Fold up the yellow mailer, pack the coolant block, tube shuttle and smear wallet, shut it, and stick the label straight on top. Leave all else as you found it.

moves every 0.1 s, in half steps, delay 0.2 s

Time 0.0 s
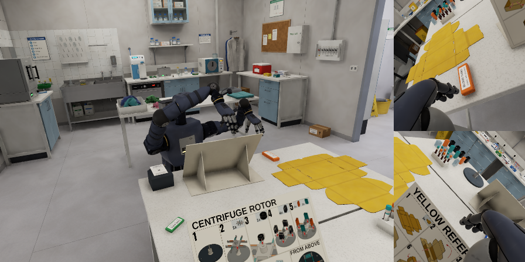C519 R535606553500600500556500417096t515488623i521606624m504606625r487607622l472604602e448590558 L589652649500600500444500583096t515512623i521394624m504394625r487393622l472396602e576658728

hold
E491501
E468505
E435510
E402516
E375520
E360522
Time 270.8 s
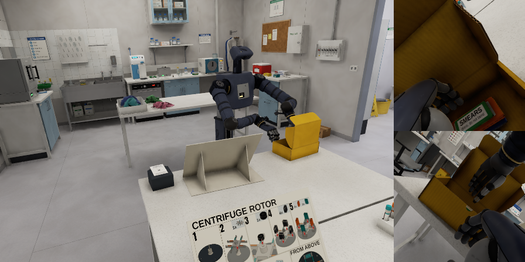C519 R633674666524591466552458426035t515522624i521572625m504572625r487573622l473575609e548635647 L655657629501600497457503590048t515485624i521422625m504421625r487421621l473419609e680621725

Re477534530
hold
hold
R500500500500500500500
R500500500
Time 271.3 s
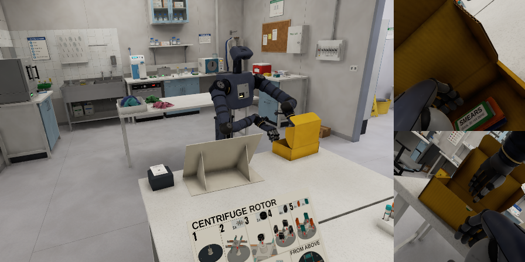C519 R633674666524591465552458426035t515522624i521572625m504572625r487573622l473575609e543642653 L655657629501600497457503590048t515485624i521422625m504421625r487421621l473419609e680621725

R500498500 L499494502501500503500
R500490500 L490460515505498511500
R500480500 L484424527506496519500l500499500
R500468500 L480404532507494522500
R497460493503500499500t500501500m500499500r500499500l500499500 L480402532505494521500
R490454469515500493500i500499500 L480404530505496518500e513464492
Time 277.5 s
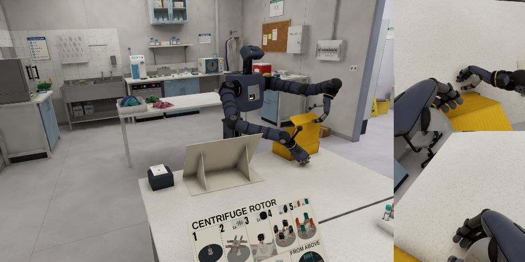C519 R656673592544563565551542425020t515529625i521565626m504564626r488565622l473567609e549620614 L666612605422555531471426560052t515487624i521420625m504420625r487419621l473417609e689588684

R510504531
R502502511502500501500 L501498503
hold
Rl499501500
R500500500l498501500 L500502500
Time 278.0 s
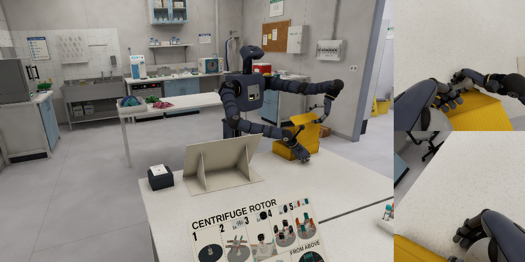C519 R659674599541562567551545427020t515529625i521565626m504564626r488565622l474567609e553619614 L667612605421552533473423558052t515487624i521420625m504420625r487419621l473417609e685585682

L500514500
L500528500
Rl498501500 L499530502
L498524503496500499500
Rl497501500 L495512511488500496500
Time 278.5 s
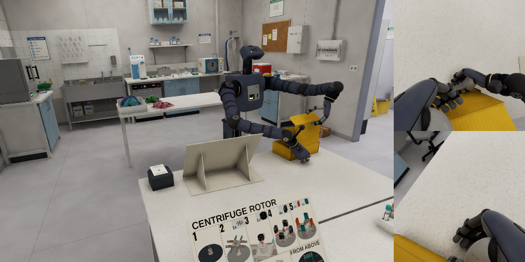C519 R659674599541562567551545427021t515529625i521565626m504564626r488565622l473567609e553619614 L666616606421552533473423558052t515487624i521420625m504420625r487419621l473417609e685587682

L491504523480498491500
Rl497502501 L486498534474500485500
L482498541474504482500e554538559
L479500541473508479500e545526551
L477504540475510476500e537518545
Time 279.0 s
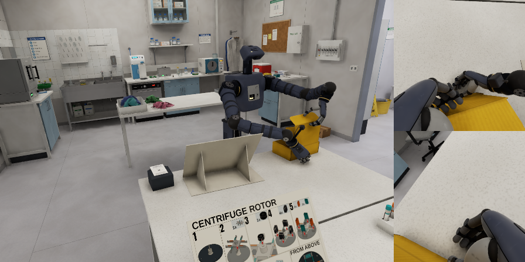C519 R659673599541562567551545427021t515529625i521565626m504564626r488565622l472567609e553619614 L664618611427564524467436569052t515487624i521420625m504420625r487419621l473417609e695598691

L477506540478510472500
L477508540480510472500r500501500
L476512539482510470500
L476514539484510470500t499500501
L477518540485508468500
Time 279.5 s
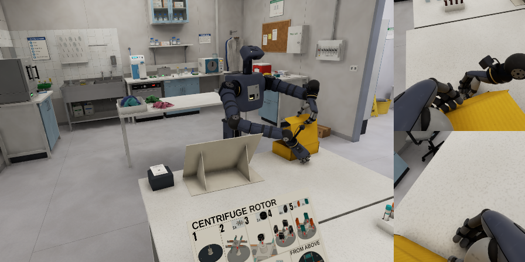C519 R659673599541562567551545427021t515529625i521565626m504564626r488565622l473567609e553619614 L659621622449585512460464584052t515487624i521420625m504420625r487418621l473417609e706603704

Rl497502500 L478522539484506467500
L479524537483504469500
L479524534483502469500m500500501
L481528535483502469500
L482530534480502469500
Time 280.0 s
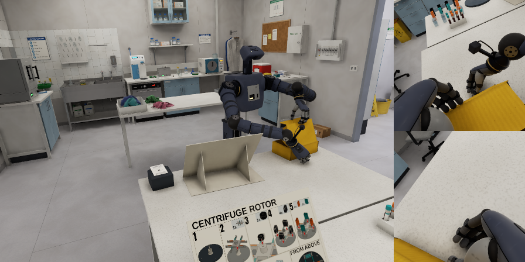C519 R659673599541562567551545427021t515529625i521565626m504564626r488565622l472567609e553619614 L654626631474597501458487590052t515487625i521420625m504419625r487419621l473417609e708604708

L484530530479500471500m500501500
L485528526478498472500
L485528521476498471500t499500499m500502499
L486528520475498473500i500500501e491516496
L491528516473498476500e493518500
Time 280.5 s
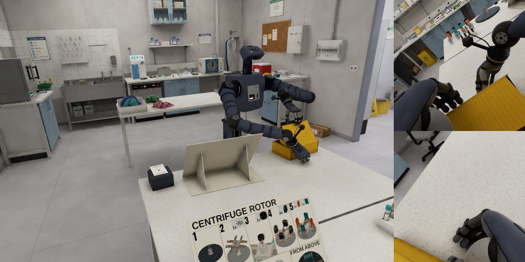C519 R659673599541562567551545427021t515529625i521565626m504564626r488565622l472567609e553619614 L651633638502598482458517589053t515487625i521420625m504419626r487419621l473417609e708607710

Rl497501500 L495526511470498480500e492522504
L498526506468498483500i500501500e494524508
Rl496501501 L498526503469500486500
L501526498472500488500t500499500
L505524493476500489500m500499500
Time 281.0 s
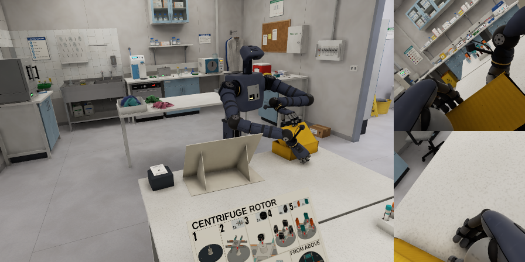C519 R659673599541562567551545427021t515529625i521565626m504564626r488565622l472567609e553619614 L649639641520588456463548579052t515487624i521420626m504420625r487419621l473417609e706612710

L509526484
Rl497501500 L511524476500500500500
L515524471515498506500t501500501
L515520471526500511500e505482493
L509510480519500508500e505484493
